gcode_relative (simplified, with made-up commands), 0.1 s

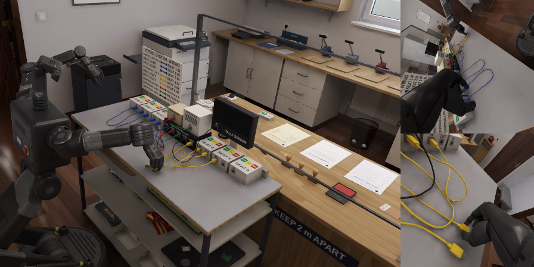R 454 -303 875, 0 0 -100, 16 -99 0, 4, tips 15 32 124, 16 59 125, 6 44 73, -10 40 65, -21 40 59. L 506 399 1074, 34 0 -94, 0 100 0, 20, tips 15 -22 125, 15 -71 126, 6 -43 74, -10 -40 66, -21 -39 59. Base. Camera -446 -1497 1941, 62 62 -49, 74 -67 9

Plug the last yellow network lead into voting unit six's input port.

T1 G91 G1 X0.0 Y0.0 Z0.0 A0.0 B0.0 C0.0 S0.0
T1 M100 (thumb) 0.1 1.1 -0.7
T1 M100 (index) 0.1 -1.0 -0.4
T1 M100 (middle) 0.0 0.2 -1.5
T1 M100 (ring) 0.0 0.0 -1.8
T1 M100 (little) 0.9 0.0 -1.5
T2 G91 G1 X0.0 Y0.0 Z0.0 A0.0 B0.0 C0.0 S20.4
